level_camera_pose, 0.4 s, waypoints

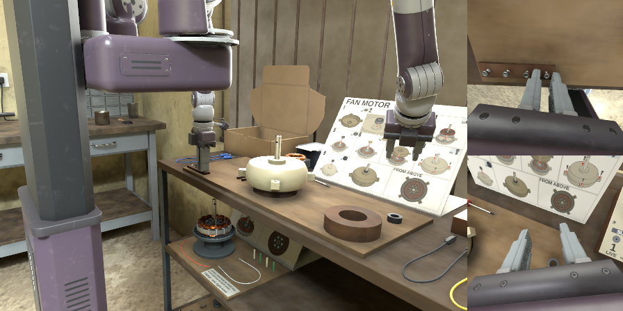R 404 184 799, 24 76 60, 93 0 -37, 46. L -98 315 1111, 0 100 0, 48 0 -88, 17. Base. Camera 352, 0 24 97, 100 -1 0
R601546450524576560593500463046 L476579528500600500548500412017 B500500500

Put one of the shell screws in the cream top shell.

L476579528499600500548500412000
